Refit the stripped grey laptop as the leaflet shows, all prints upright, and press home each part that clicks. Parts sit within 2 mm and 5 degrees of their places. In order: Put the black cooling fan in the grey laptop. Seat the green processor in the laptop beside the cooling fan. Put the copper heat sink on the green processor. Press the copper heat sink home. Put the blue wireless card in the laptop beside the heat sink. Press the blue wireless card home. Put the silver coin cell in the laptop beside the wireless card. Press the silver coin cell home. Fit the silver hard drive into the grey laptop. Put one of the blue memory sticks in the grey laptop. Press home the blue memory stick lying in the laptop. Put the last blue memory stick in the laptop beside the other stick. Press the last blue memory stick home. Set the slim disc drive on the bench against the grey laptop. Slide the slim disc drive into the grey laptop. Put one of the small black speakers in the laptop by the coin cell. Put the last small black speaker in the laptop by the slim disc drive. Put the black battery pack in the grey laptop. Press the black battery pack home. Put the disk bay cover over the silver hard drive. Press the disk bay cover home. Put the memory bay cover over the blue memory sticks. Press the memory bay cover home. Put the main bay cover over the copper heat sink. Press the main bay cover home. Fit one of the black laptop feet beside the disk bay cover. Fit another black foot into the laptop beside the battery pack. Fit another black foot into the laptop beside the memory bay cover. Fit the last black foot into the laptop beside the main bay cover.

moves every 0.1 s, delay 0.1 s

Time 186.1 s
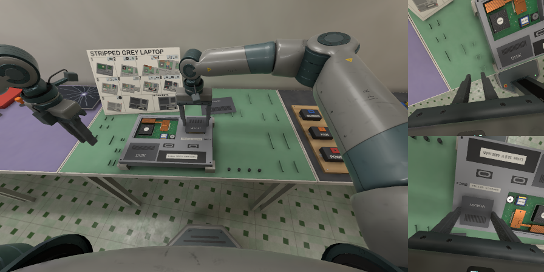C551 R490622366500600500400500502091e571541342 L397606330499600500596501474030e338546270

hold
hold
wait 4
R502499498501500499500
R502499497
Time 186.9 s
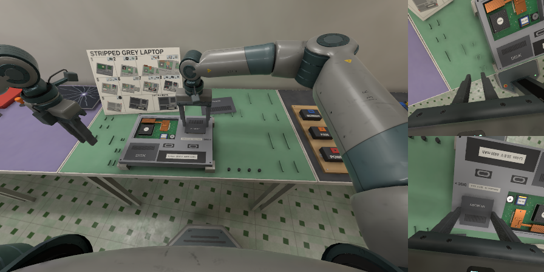C551 R490623366499600500400499502091e571541342 L397606330499600500596501474030e338546270

R502499497
hold
R502501499
hold
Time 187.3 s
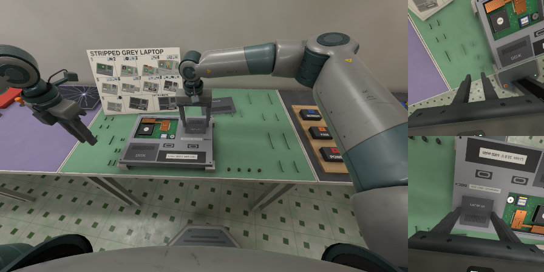C551 R490623365500600501400500502091e571541342 L397606330499600500596501474030e338546270

R501501499
hold
hold
R501499499500500500510
R501499499500500500507
